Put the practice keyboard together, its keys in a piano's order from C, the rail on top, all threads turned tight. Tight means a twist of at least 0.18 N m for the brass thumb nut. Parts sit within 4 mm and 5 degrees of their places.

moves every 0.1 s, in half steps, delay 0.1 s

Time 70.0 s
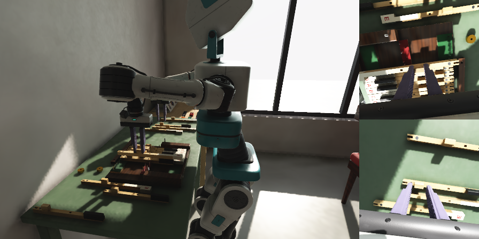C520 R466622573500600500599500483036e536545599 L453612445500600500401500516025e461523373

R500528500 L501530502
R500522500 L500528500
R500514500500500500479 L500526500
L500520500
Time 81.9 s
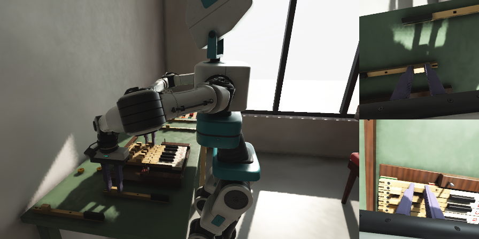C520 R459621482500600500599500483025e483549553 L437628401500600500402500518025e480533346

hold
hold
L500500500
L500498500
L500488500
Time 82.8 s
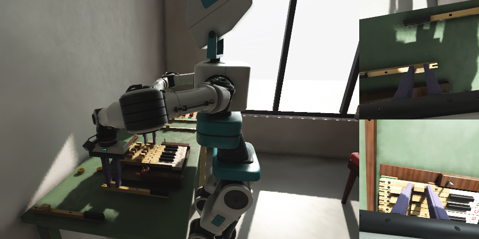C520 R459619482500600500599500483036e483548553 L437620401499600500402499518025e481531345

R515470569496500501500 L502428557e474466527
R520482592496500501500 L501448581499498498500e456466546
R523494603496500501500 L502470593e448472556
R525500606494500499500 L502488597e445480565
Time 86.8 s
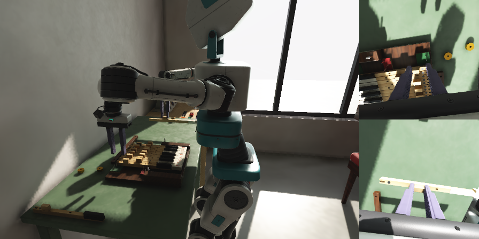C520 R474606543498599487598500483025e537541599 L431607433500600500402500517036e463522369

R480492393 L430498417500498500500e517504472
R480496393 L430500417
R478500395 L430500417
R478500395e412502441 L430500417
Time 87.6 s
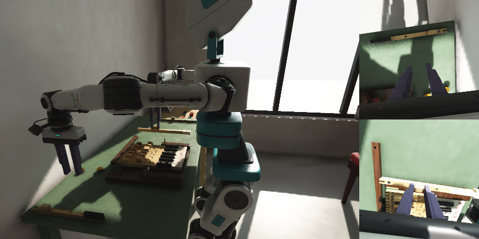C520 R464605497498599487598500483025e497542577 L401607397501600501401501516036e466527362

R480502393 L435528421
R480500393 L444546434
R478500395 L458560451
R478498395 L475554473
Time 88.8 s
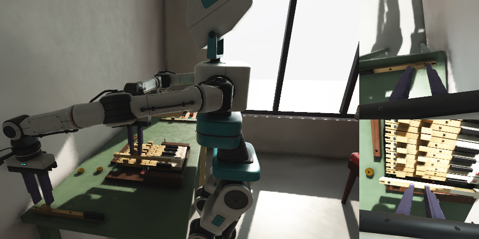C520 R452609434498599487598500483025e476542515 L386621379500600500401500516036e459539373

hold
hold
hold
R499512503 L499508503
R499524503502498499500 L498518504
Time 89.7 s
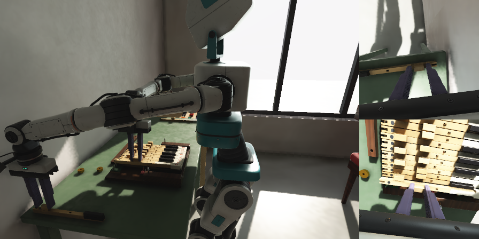C520 R451616435498599487599500483025e477547515 L385626380500600500401500515036e458542375

R501518502
R500512500498500501511
hold
R500502500500500500500
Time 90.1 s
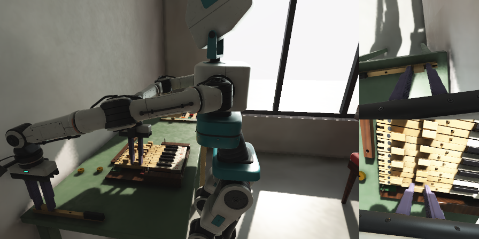C520 R451621435498599486599500484025e477549515 L385628380500600500401500516036e458543376

hold
hold
hold
L500498500
L500486500
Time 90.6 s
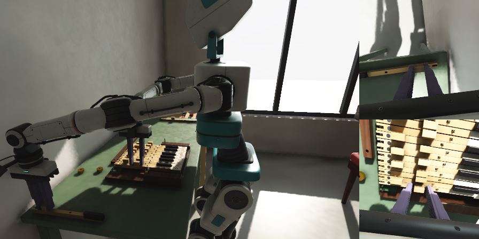C520 R451621435498599486599500484036e477549515 L385628380500600500401500516025e458543376

R500498500 L501468502
R499484503 L507440507
R501470509 L517418518
R508468540 L538422539e528438455
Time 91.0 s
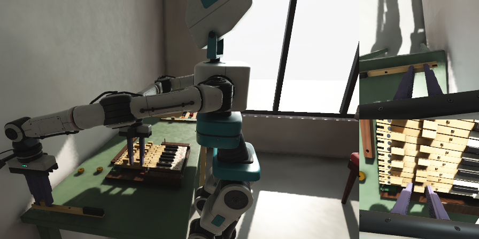C520 R451620435498599486599500484036e477548515 L386621380500600500401500516025e459539373

R517476575 L560440561e533444452
R519486600497500499500 L572460575
R520494607 L575474580
R523500610 L577488583
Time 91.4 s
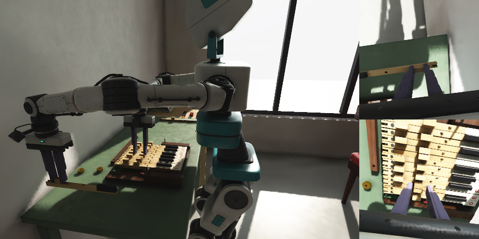C520 R454614449497599486599500483036e476546531 L397607392499600500401499516025e466528363

R523500610 L579494582
R521500611499500498500 L579498582
R521502611 L577500583
R524502612 L578500585
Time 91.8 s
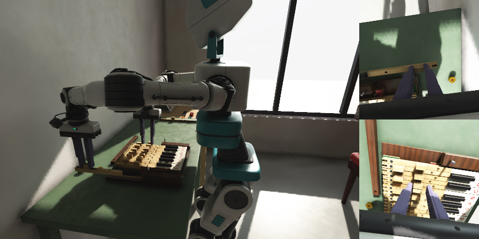C520 R459614473497599484599500483036e483546555 L414605409499600500401500516025e469525359

R523500610 L577500583e491482518
R523500610500500500500 L574506578
R523502610 L565516569
R520502609499500498500 L543524546
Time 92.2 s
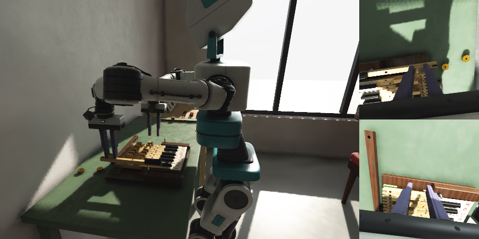C520 R464614497497599483599500483036e497545576 L431606427500600500401500516025e467522363

R520500609 L519526521
R522500608 L506518506
R522500608500500500500
R523500610
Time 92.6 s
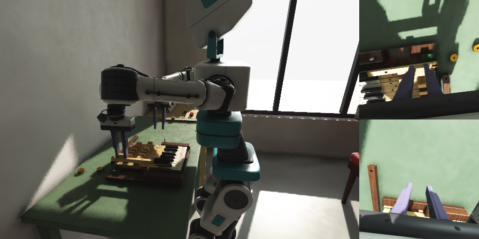C520 R468614521497598482599500483036e517544592 L437611433500600500401500516025e464523366

R523500610
R520500609500500500500
R520500609
R523500610499500498500
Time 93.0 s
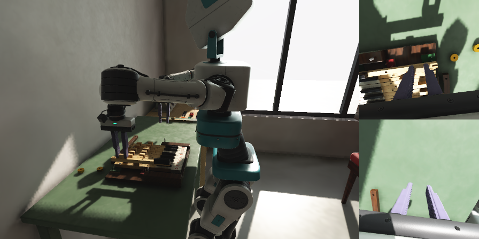C520 R473614545496598482599500483036e538543599 L437611433500600500401500516025e464523366

R523500610
R520500609500500500500
R520502609
R520504609500500500500
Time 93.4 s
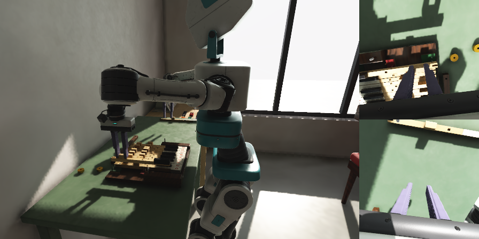C520 R478614569497598480599500483036e553541601 L437611433500600500401500516025e464523366

R522506608
R521514604500500500500
R518520592
R512526562
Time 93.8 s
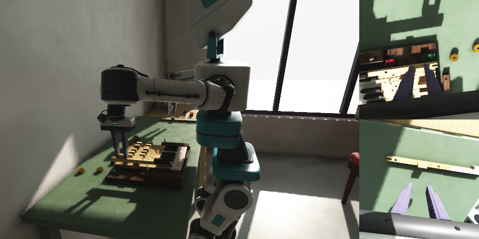C520 R483615592497598479599500483036e560540601 L437611433500600500401500516025e464523366

R506526530
R501518509
R499506503
hold
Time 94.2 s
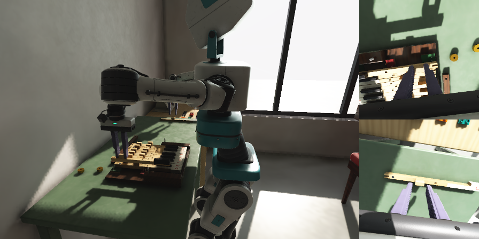C520 R485620601497598479599500483036e560540601 L437611433500600500401500516025e464523366

hold
R500508500 L499512503500502500500
R500518500 L501524504
R500526500 L502530503
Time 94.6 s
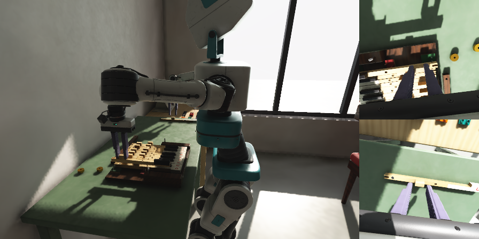C520 R485621601497598480599500483036e559540601 L437613434500600500401500517025e464524367

R500528500 L501528502
R500522500 L500528500
R500514500500502500479 L500526500
R500506500 L500520500
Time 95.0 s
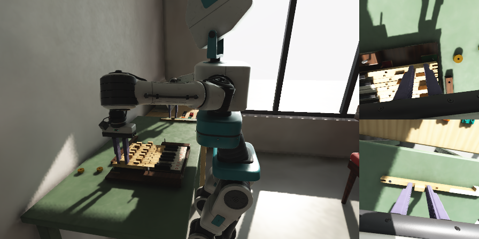C520 R485627601497598480599500483036e558541601 L437619434500600500401500517025e463527368

L500512500501500502511
hold
L500502500
hold
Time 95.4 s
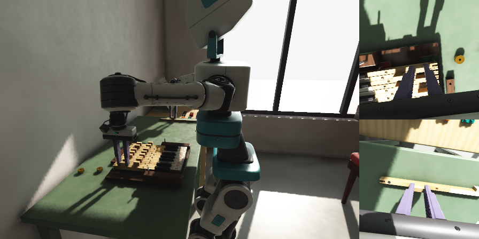C520 R485627601497598480598500482025e558541601 L437621434500600500401500517025e463528368

hold
hold
R500498500
R500486500
R499468498 L500498500500500500508
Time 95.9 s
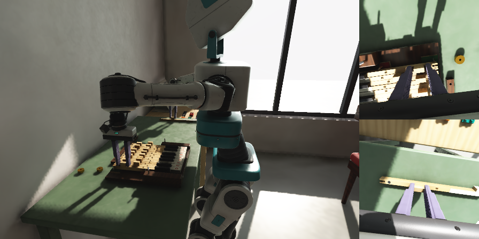C520 R485627601497598480598500483025e558541601 L437621434500600500401500517036e463528368

R498440489 L500490500
R494422477 L497482499500502500500
R491426451 L492472496500508500500
R487440422 L484466491500514500500
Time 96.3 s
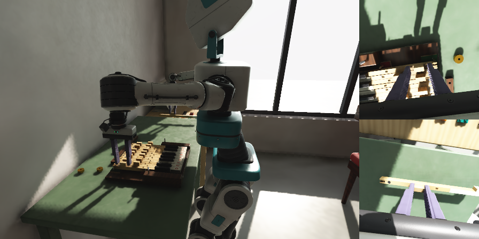C520 R484615599496598480598500482025e560540601 L437619434500600500402500518044e463527367

R482458404 L474470486500524500500
R480474398 L465478483499532498500e501490502
R479486396e467496501 L462486482500534500500e501492504
R478494395 L461490481498536501500
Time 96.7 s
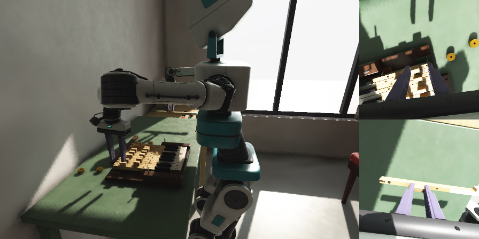C520 R481606580497598481598500482025e558539601 L431613431500600500406500534044e464525366

R478496392 L460494479498536501500
R481500392 L458496480500536500500
R480500393 L458496480500536500500
R478500395 L460496479500538500500
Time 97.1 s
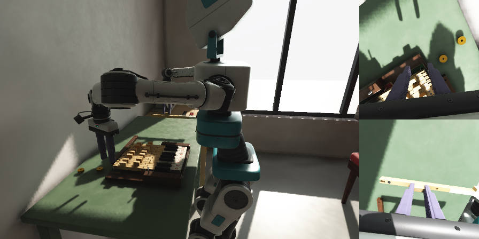C520 R476605556497598480598500482025e547539601 L423611427500600500419500558044e464525367

R480500393 L461498481500538500500
R480500393e419498479 L459498482500536500500
R480500393 L458498480498536501500
R478498395 L460500479499536503500
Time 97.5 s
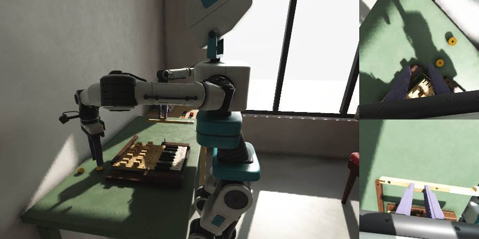C520 R471605533497598480598500482025e529540597 L414611423501600500438500578044e462527368

R480498393 L460500479501536502500
R481500395 L460500479500536500500
R481500395 L458500480500536500500
R478500395 L459500482498536501500
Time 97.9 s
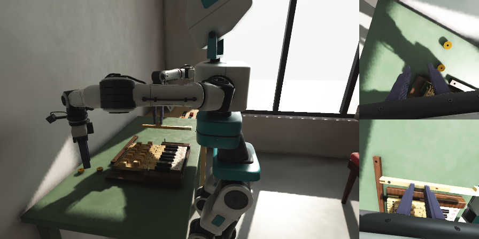C520 R467605510497598480598500482025e509541587 L405610418500600500461500592044e461529370

R480500393e425494427 L460500479498538501500
R481500395 L460500479500538500500
R478498395 L458500480501536502500
R478500395 L458500480499536503500
